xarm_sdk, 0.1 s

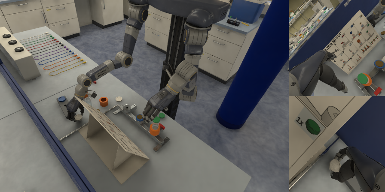R 642 -145 33, 0 -1 -100, 98 19 0, 40, tips 15 19 124, 24 74 126, 6 74 125, -10 42 57, -22 41 52. L 443 299 292, 0 0 -100, -96 28 0, 96, tips 15 12 123, 21 -106 124, 4 -106 125, -13 -107 122, -28 -104 102. Base. Camera 874 627 895, -53 -50 -68, -71 70 4
right.set_servo_cartesian([642.2, -144.5, 33.2, -179.9, 0.3, 100.9])
right.set_gripper_position(358)
right.move_thumb(14.8, 18.7, 124.3)
right.move_index(23.8, 74.0, 125.6)
right.move_middle(6.1, 74.1, 124.7)
right.move_ring(-10.0, 41.5, 57.3)
right.move_little(-21.7, 40.9, 52.4)
left.set_servo_cartesian([443.1, 299.3, 292.2, 179.8, -0.1, -106.0])
left.set_gripper_position(850)
left.move_thumb(15.0, 12.0, 123.1)
left.move_index(21.1, -105.7, 124.2)
left.move_middle(4.0, -106.2, 125.3)
left.move_ring(-12.5, -106.9, 121.6)
left.move_little(-28.1, -104.4, 102.2)
base.move(0.0, 0.0, 0.0)

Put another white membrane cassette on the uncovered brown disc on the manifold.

right.set_servo_cartesian([618.2, -142.5, 73.9, -179.8, 0.3, 104.8])
right.set_gripper_position(225)
right.move_thumb(15.5, 32.9, 122.1)
right.move_index(22.8, 65.7, 123.8)
right.move_middle(6.1, 68.0, 123.1)
right.move_ring(-10.0, 42.0, 56.3)
right.move_little(-21.7, 41.8, 50.7)
left.set_servo_cartesian([442.8, 299.4, 292.3, 179.9, -0.2, -106.0])
base.move(0.0, 0.1, 0.0)
